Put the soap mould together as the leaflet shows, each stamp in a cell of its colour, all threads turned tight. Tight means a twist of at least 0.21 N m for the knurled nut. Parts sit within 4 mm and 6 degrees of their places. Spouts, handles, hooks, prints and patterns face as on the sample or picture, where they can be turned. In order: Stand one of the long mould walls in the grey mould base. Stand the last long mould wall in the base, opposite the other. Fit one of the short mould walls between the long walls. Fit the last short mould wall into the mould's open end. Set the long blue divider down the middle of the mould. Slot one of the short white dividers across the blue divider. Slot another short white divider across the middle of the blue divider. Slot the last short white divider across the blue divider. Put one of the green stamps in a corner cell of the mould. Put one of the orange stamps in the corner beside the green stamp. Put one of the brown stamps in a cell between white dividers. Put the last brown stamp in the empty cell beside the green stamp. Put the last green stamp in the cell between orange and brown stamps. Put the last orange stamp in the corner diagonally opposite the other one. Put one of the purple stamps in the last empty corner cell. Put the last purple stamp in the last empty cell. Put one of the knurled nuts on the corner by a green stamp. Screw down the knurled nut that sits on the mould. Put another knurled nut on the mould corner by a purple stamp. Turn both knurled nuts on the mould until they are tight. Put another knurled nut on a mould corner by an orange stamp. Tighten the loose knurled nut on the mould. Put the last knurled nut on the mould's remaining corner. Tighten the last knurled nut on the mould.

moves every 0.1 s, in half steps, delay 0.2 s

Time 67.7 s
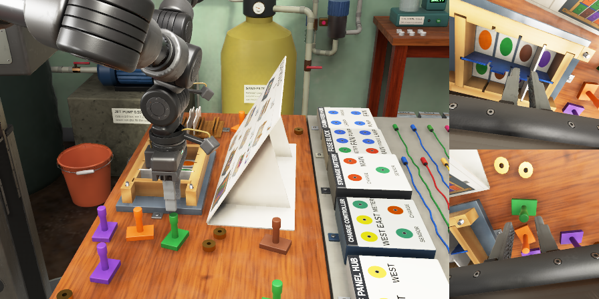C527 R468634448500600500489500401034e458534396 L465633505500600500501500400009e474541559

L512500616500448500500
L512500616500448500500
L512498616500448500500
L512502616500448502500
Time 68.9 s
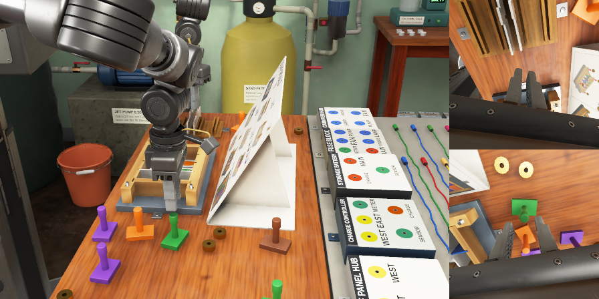C527 R468634448500600500489500401034e458534396 L472632573500600500588500452009e469537625

L509512594500458500500
L508524572502468500500
L506530546502478500500
L503526524502488500500
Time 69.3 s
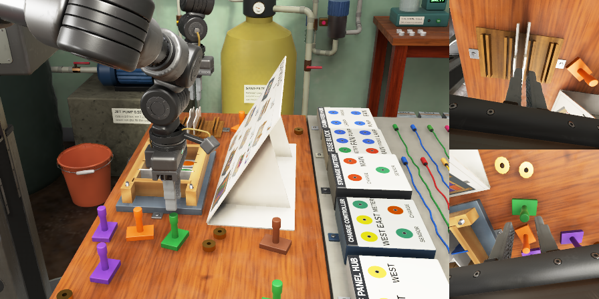C527 R468634448500600500489500401034e458534396 L474634593500600499598500481009e458537643

L502514510
hold
hold
hold
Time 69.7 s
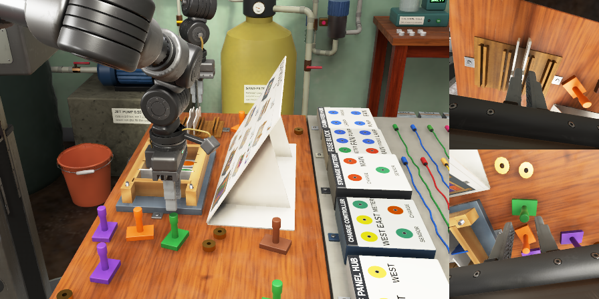C527 R468634448500600500489500401034e458534396 L474638598500600500599500489009e454540647

L500518500
L500536498
L498550498
L498550500
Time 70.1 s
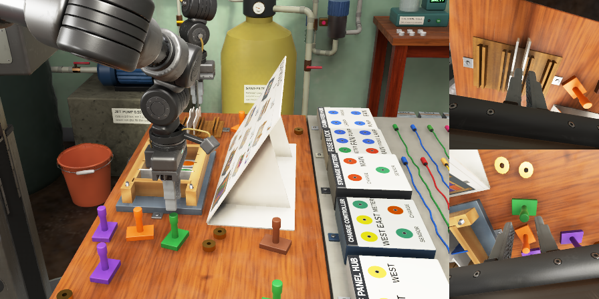C527 R468634448500600500489500401034e458534396 L474640597500600500599500489009e454540646

L500542500
L500528500
L500514500
hold
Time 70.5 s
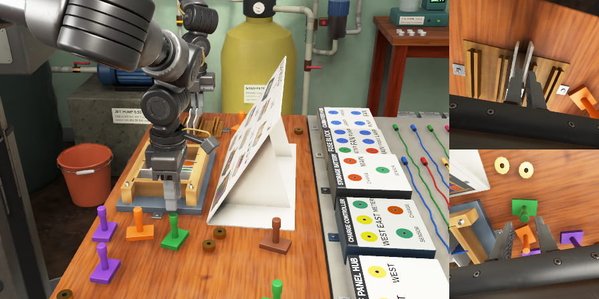C527 R468634448500600500489500401034e458534396 L474649597500600500599500489009e454547645

hold
L500500500498500500491
hold
hold
